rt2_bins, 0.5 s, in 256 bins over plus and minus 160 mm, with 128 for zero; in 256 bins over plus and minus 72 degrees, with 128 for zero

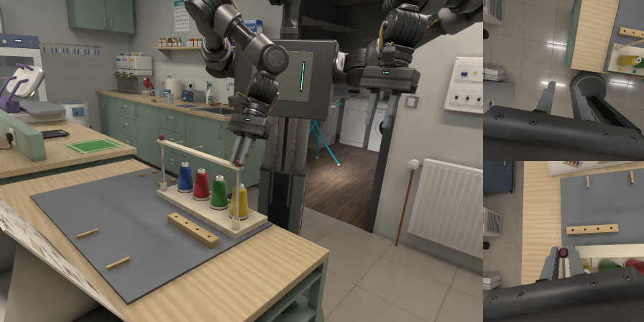R 509 -14 233, 49 -12 -86, -25 -97 0, 17. L 471 310 363, 19 -10 -98, -48 -88 0, 30. Base. Camera 1243 238 476, -90 -30 -30, -33 94 4

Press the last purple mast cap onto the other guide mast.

0 128 128 133 128 128 128 255 128 128 128 128 128 128 186 128 128 128
